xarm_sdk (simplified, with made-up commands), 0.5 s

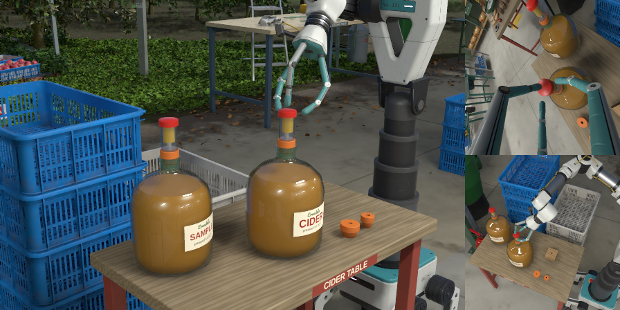R 641 112 353, 63 20 -75, -72 -23 -66, 43, tips 0 -8 200, 32 19 200, -33 19 200. Camera 1657 1058 691, -63 -71 -32, -75 66 0
arm.set_servo_cartesian([641.2, 111.7, 353.4, -138.9, 0.1, -72.5])
arm.set_gripper_position(210)
arm.move_thumb(0.0, -8.5, 199.6)
arm.move_index(32.4, 18.9, 199.7)
arm.move_middle(-33.2, 18.6, 199.7)

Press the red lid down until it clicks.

arm.set_servo_cartesian([585.7, 93.9, 384.6, -138.9, 0.1, -72.5])
arm.set_gripper_position(419)
arm.move_thumb(0.0, -52.4, 199.7)
arm.move_index(45.0, 26.0, 199.8)
arm.move_middle(-45.2, 26.0, 199.8)
